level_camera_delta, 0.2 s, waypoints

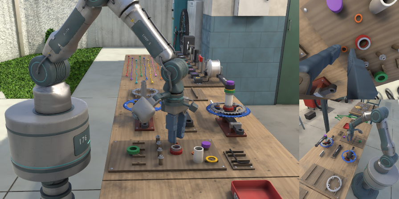R 84 484 1016, 0 100 0, -68 0 -74, 24. Base. Camera 513, 0 32 95, 100 0 0

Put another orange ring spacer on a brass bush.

R503514502
